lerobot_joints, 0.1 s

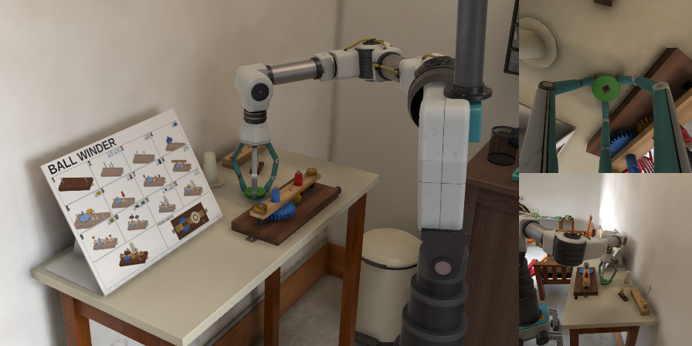R joints 77 65 -80 101 -98 86 51, 499 -313 17, 0 0 -100, -96 28 0, 53, tips 0 -32 199, 29 17 199, -29 17 199. Torso joints 302. Base. Camera 63 1324 869, 23 -88 -43, -97 -25 1
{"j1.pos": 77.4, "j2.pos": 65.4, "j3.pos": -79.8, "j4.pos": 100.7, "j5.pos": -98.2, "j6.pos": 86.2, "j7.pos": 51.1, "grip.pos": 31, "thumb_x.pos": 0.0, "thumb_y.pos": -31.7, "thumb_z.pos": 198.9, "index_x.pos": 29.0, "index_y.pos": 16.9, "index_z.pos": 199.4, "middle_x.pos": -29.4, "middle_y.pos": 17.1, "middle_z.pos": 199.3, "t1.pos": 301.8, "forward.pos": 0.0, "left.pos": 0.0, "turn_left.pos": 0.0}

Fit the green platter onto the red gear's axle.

{"j1.pos": 79.8, "j2.pos": 66.3, "j3.pos": -78.3, "j4.pos": 102.5, "j5.pos": -96.3, "j6.pos": 89.8, "j7.pos": 50.3, "grip.pos": 22, "thumb_x.pos": 0.0, "thumb_y.pos": -25.6, "thumb_z.pos": 197.7, "index_x.pos": 20.8, "index_y.pos": 11.5, "index_z.pos": 197.6, "middle_x.pos": -21.2, "middle_y.pos": 12.0, "middle_z.pos": 197.6, "t1.pos": 301.8, "forward.pos": -0.1, "left.pos": -0.1, "turn_left.pos": 0.0}
